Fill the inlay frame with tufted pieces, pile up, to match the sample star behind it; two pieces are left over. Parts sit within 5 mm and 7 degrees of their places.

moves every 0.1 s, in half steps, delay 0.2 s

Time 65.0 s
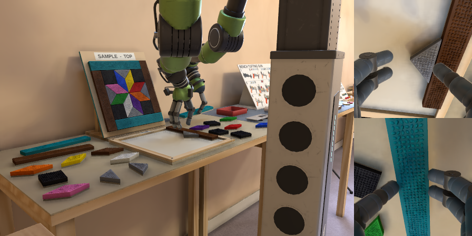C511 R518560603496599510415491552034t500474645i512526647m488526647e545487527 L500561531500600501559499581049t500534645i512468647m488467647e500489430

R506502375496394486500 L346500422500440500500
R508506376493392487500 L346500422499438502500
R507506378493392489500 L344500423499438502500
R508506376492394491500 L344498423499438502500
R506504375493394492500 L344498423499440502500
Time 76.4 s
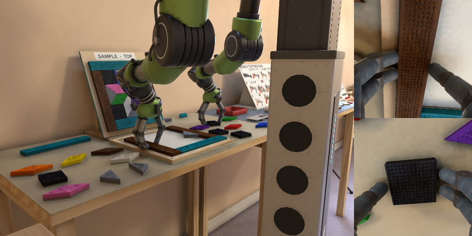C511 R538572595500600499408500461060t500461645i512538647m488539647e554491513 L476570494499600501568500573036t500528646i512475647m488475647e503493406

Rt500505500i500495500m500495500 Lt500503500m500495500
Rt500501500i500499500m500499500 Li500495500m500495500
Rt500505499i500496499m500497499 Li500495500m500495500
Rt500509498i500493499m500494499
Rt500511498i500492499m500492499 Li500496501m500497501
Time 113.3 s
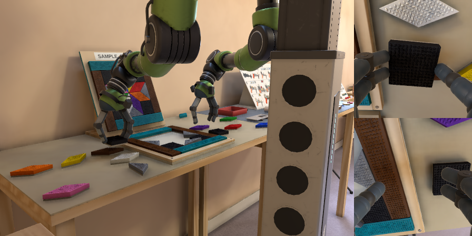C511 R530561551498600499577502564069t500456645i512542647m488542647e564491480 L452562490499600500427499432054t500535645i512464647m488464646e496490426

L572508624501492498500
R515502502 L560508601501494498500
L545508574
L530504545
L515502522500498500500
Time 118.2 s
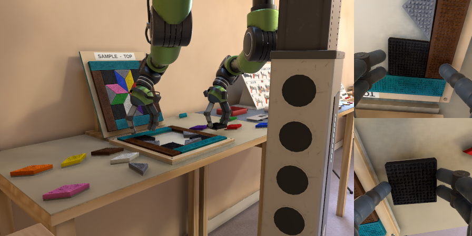C511 R536564553500600500578500563054t500464645i512535647m488536647e564491480 L468562514501600500431500428065t500541645i512459647m488459647e496484442

R353496472499488502500 L514498329500512500500
R349502470499488502500 L516498321500512500500
R355508473501488503500 L515500320500514500500
R370510475501490503500 L516502321500512500500
R399510480501492503500 L514506333500512500500
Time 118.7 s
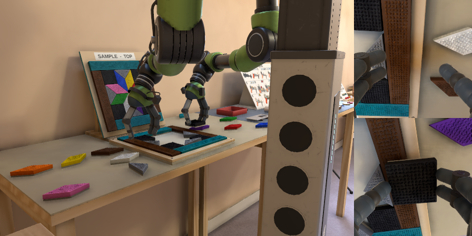C511 R510562548501600500573499569054t500464645i512535647m488535647e567492489 L471560484501600500426501433065t500541645i512459647m488459647e503492409

R430508486 L513506351499510502500
R461504492 L510506384499508502500
R481502496 L510504418499506502500
L508504454
R498500499499500502500
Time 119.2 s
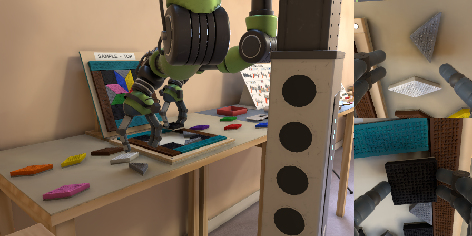C511 R494564545501600500570499572054t500464645i512535647m488535647e563493495 L473561455500600500421500439065t500541645i512459647m488459647e509490383

hold
L501500498
hold
hold
hold
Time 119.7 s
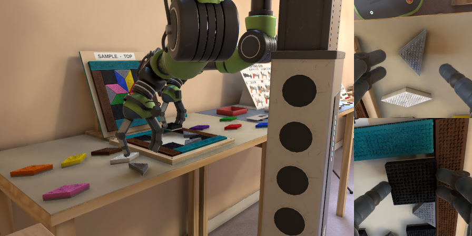C511 R493564545500600500570500572054t500464645i512535647m488535647e563493496 L474562451500600500420500440065t500541645i512459647m488459647e510489380

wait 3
R503500499 L502506501t500495500i500508500m500508500
R503502502500498500500 L501514503i500511500m500511500
R504504500 L501526503500502500500t500495500i500505500m500505500
R503508502 L499534502t500495500i500505500m500505500
R503510499 L500542500t500495500
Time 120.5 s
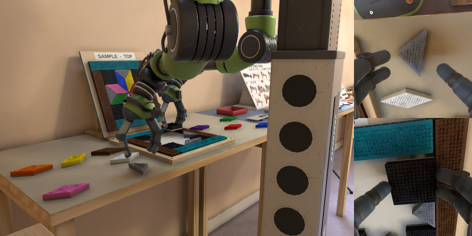C511 R493565545500600500569500572054t500464645i512535647m488535647e563493496 L474564452500600500420500440053t500537645i512467647m488467647e510490381

R503512499 L501544498t500495500m500503500
R503512499 L501538498i500503500m500503500
R502510501 L501530498i500501500m500501500
R501506503
R501504503
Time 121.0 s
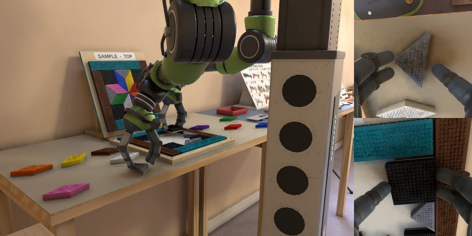C511 R493567545500600500569500572054t500464645i512535647m488535647e563493496 L474571452500600500420500440044t500532645i512470647m488470647e509490383

hold
hold
hold
Rt500505499i500496499m500496499 Lt500495500i500506500m500505500
Rt500501500i500500501m500500501
Rt500499500i500502500m500502500 Lm500505500
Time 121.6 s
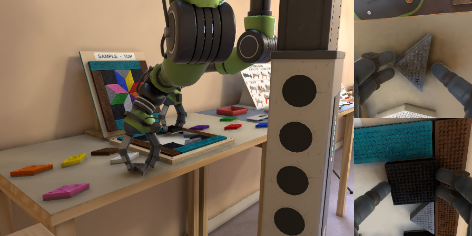C511 R493567546500600500569500572055t500464645i512535647m488535647e562493497 L474572452500600500420500440043t500531645i512471647m488471647e509490383

Rt500498500i500503500m500503500 Lt500495500i500506500m500505500
R503502499t500496500i500504500m500504500 Lt500495500i500506500m500505500
Ri500504500m500504500 Li500506500m500505500
Ri500504500m500504500 Lt500501500i500501500m500505500
Ri500505500m500504500 Lt500497499i500503499m500502499
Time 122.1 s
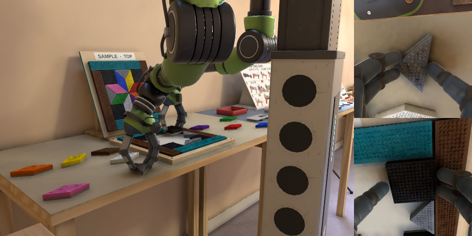C511 R493567546500600500569500572061t500460645i512538646m488538647e562493497 L474572452500600500420500440030t500525646i512478647m488477647e509490383

Rm500504500 Lt500493498i500506498m500504498
Ri500504500m500504500 Lt500489497i500507498m500505498
R503496499 L503494499t500492498i500505498m500504499
R503488499 L503482499i500506498
R503476502500504500500 L502466505500504500500m500505499
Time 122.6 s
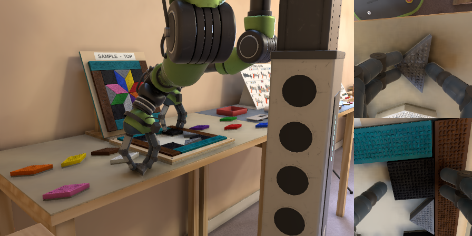C511 R493567546500600500569500572066t500459645i512542646m488542646e562493497 L474572452500600500420500440028t500524645i512479647m488478646e509490383

R508464507500510500500i500499500m500499500 L503450515500508500500
R518460517500524500500i500498500m500498500 L503446539500520500500
R534466529500544500500 L508452571500536500500
R549476544500566500500t500499500 L510466609500554500500
R564488557500586500500 L512480642500570500500
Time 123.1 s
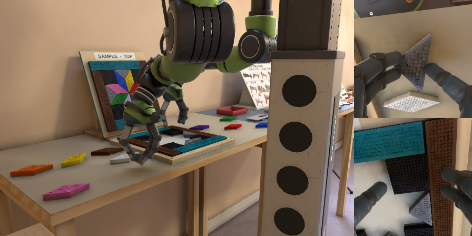C511 R496562548500600500576500565066t500459645i512542646m488542646e564492495 L474564457500600500415500447028t500524645i512478647m488478647e508490384

R573494566500598500500 L513490664500580500500
R577498571502604501500 L514496674502584501500
R579500572503608499500 L515498676502586501500t500492498i500507498m500506498
R580502570503608499500 L514498678503588499500i500508498
R576502568503604499500 L514498678503588499500t500490497m500507498
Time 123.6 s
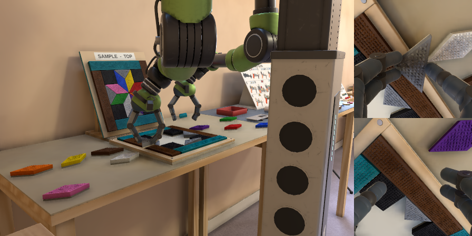C511 R509560561500600499600500507066t500458645i512541646m488541646e566492487 L476562487500600499400500495028t500524645i512479647m488478647e504493404

R572504564503596499500 L514500678503588499500
R560506552503580499500 L514502671503584499500
R545506539503560499500 L512506658502578501500
R528504523503538499500 L511508630503566499500
L508508596504548500500
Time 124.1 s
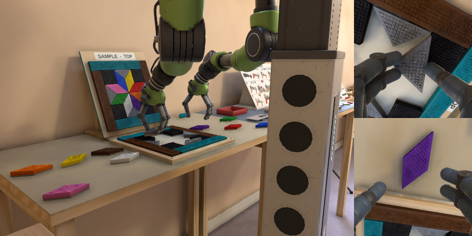C511 R521561573499600499586500449066t500458645i512541646m488541646e566491484 L478563521500600499414501551028t500523645i512479647m488478646e501489429

R508498502501508498500 L506506559504532500500
L502502529
hold
hold
hold
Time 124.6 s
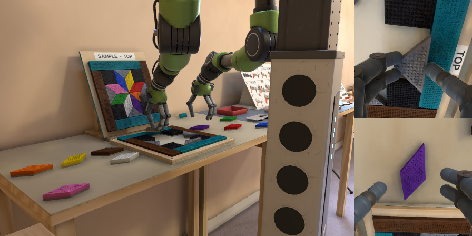C511 R523562574500600500581500441066t500458645i512541646m488541646e566491484 L479564534500600500428500569028t500523645i512479647m488478646e500486439

R499506497t500504500i500496500m500496500 L499504497498500499500
R499514497500502500500t500505500i500495500m500495500 L499508497
R498526496t500505500i500495500m500495500 L499510497497498501500
R498534496t500504500i500495500m500495500 L500510496
R499540497t500503500i500498500m500498500 L500510496
R499542497502500501500i500498500m500498500 L502510497500500500500
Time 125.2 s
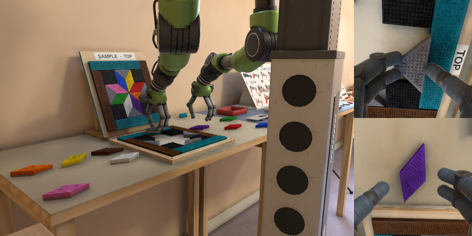C511 R523564574500600499581500441057t500463645i512537646m488537646e565491484 L479565534500600499428500569028t500523645i512479647m488478646e500485440

R501538498t500503500i500498500m500498500 L501510498
R501528498t500500501i500500501m500499500 L498508499
R501518498i500499500m500499500 L497504501
Rt500499500
L498500499
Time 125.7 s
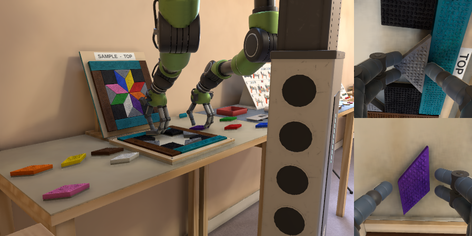C511 R523572574500600500581500441052t500465646i512535647m488534647e565492486 L479567534500600499428501569028t500523645i512479647m488478646e500485441

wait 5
R500496496 L500500496
hold
hold
hold
Lt500494498i500507498m500506498
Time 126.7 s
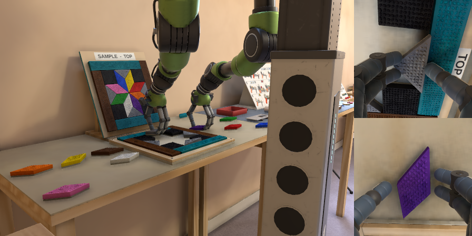C511 R523572574500600500581500441052t500465645i512534646m488534647e565492486 L478567535500600499428500569027t500523645i512478647m488478646e500485441

Lt500498499i500502499m500502499
Lt500501500i500499500m500499500
L499500497t500502500i500498500m500498500
Lt500503500i500497500m500497500
Lt500505500i500496500m500496500
Lt500512501i500488500m500489500
Lt500514501i500490500m500491500
Lt500514501i500493500
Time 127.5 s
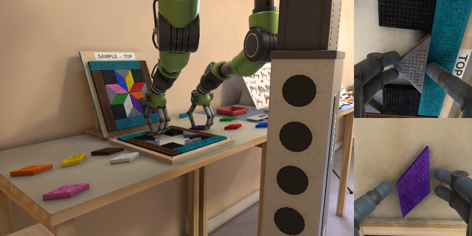C511 R523572574500600500581500441052t500465645i512534646m488534647e565492486 L478568534500600499428500569035t500526644i512474647m488474647e500485441

Lt500510501
Lt500507500
L502494497t500504500
L506486494501500498500t500502500
L519482483t500499500
